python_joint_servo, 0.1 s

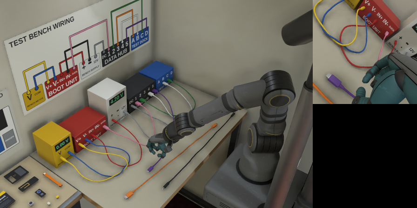R joints -128 15 -92 134 -14 19 55, 373 200 49, -5 5 -100, 100 -3 -5, 4, tips 15 28 91, 15 51 92, 5 37 62. Torso joints 501. Base. Camera -174 946 995, 47 -64 -61, -80 -61 2
arm.servo_j([-2.227, 0.267, -1.601, 2.341, -0.247, 0.328, 0.957])
arm.gripper.move(0.004)
arm.move_thumb(0.015, 0.028, 0.091)
arm.move_index(0.015, 0.051, 0.092)
arm.move_middle(0.005, 0.037, 0.062)
torso.move(0.501)
base.move(0.000, 0.000, 0.000)

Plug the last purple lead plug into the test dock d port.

arm.servo_j([-2.186, 0.273, -1.556, 2.339, -0.245, 0.319, 0.962])
arm.move_thumb(0.015, 0.027, 0.091)
arm.move_index(0.015, 0.052, 0.092)
